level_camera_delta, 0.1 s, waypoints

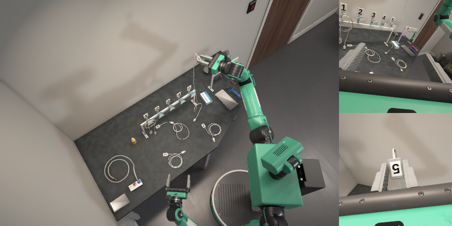R 113 1020 884, -85 11 52, 52 0 85, 27. L -29 1390 312, 13 7 99, 96 -26 -11, 110. Camera 2578, -5 88 47, 100 6 0

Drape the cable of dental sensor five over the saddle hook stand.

R500532500498500498496 L500500500500500500500
